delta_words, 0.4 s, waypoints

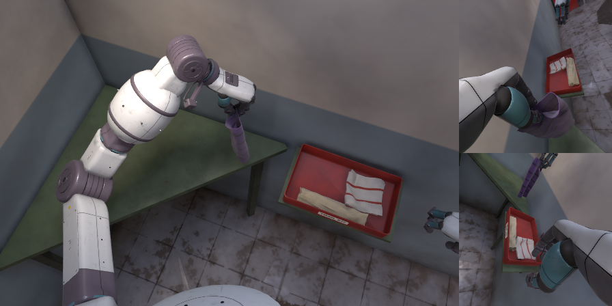R 561 1042 249, 7 99 15, -64 -8 76, 40, tips 21 28 153, 30 88 155, 6 89 154. L 15 948 581, -1 100 5, -100 0 -6, 0, tips 21 -46 154, 25 -65 155, 6 -61 154. Base. Camera 1286, 0 90 43, 100 0 0

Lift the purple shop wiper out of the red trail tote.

R right 0 open 1t500500500i500500500m500500500 L right 0t503470488i504521491m501508495 B500500500
